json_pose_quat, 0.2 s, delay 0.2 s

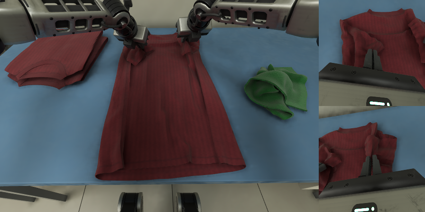R 698 -105 860, 63 12 -76, 19 -98 0, 6. L 678 76 844, 61 -20 -77, -32 -95 0, 2. Base. Head 0 52. Camera 115 0 1156, 62 0 -79, 0 -100 0
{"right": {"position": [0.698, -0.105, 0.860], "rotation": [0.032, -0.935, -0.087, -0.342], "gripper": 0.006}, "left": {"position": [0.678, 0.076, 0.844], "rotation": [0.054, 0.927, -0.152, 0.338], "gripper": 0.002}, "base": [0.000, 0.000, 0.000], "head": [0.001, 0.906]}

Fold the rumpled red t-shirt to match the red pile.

{"right": {"position": [0.698, -0.121, 0.845]}, "left": {"position": [0.687, 0.060, 0.856], "rotation": [0.038, 0.933, -0.109, 0.340], "gripper": 0.005}}
